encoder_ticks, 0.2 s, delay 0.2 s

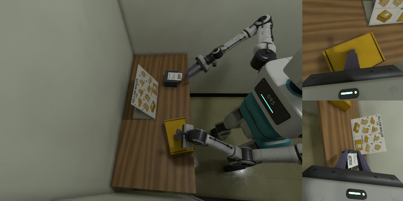R joints 87 122 -123 125 -1 3 8, 376 -446 133, 86 18 -48, 51 -40 76, 36. L joints 33 -9 -22 88 14 -95 14, 560 -10 85, 34 -32 -88, -29 -93 22, 0. Torso joints 392. Base. Camera 660 260 1061, 2 -51 -86, -98 15 -11
3034,3437,644,3475,2032,2083,2143,36,2426,1949,1800,3051,2205,968,2208,0,392,0,0,2048

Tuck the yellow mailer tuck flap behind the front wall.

3092,3522,625,3340,1942,2314,2011,36,2426,1950,1799,3041,2203,973,2206,0,391,0,0,2048
